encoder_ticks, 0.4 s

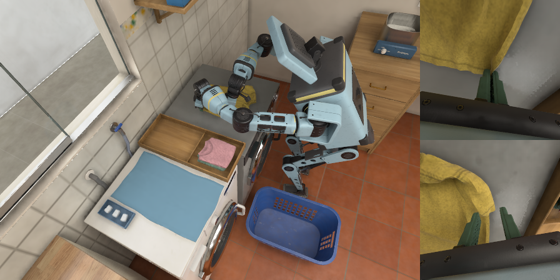R joints 138 -7 -97 74 -83 75 -105, 524 143 917, 20 15 -97, -12 98 13, 36. L joints 124 15 -87 53 87 -84 38, 698 122 876, 15 -9 -98, 1 100 -9, 3. Torso joints 321. Base. Camera 250 1072 2023, 24 -53 -82, -95 -28 -10
3614,1972,939,2889,1103,2899,850,36,3458,2216,1062,2651,3043,1097,2482,3,321,0,0,2048

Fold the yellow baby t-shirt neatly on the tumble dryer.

3589,1943,928,2849,1073,2883,842,36,3458,2216,1062,2652,3043,1098,2482,3,321,0,0,2048
